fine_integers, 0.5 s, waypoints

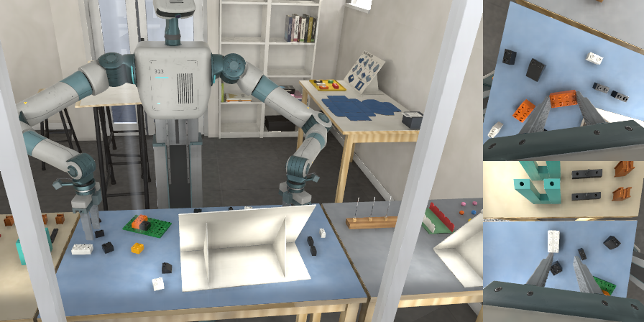R 518 -302 66, -1 1 -100, -98 20 1, 52. L 508 424 23, 1 0 -100, 90 44 1, 63. Base. Camera 1714 17 934, -88 15 -45, 15 99 3
51781,-30150,6619,19916,-24279,-201,5161,50808,42393,2343,16588,26591,60,6258,0,0,0

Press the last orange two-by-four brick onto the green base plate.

54570,-33800,4875,21158,-23172,-92,5161,49787,34665,6867,18677,25280,65,5253,8,10,1
